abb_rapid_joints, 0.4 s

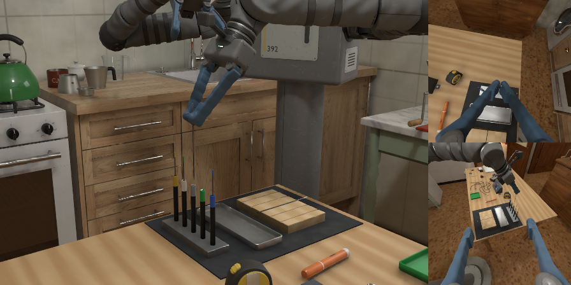R joints 70 53 -39 143 -128 92 -1, 422 -89 379, 51 61 -61, 82 -56 13, 124. L joints 95 31 -91 88 -129 74 -160, 710 86 250, 54 -22 -81, -37 -93 0, 1. Camera 1451 603 459, -81 -52 -27, -54 84 0
T_ROB_R: MoveAbsJ [70.4,53.4,-39.3,143.5,-127.6,92.2,-1.3], vmax, fine, tool0;
T_ROB_R: g_MoveTo 124.0;
T_ROB_L: MoveAbsJ [94.9,30.9,-91.0,88.2,-129.0,74.3,-160.3], vmax, fine, tool0;
T_ROB_L: g_MoveTo 0.7;

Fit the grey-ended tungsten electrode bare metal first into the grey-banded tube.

T_ROB_L: MoveAbsJ [94.3,30.8,-91.1,88.6,-129.6,73.7,-159.4], vmax, fine, tool0;
T_ROB_L: g_MoveTo 0.0;
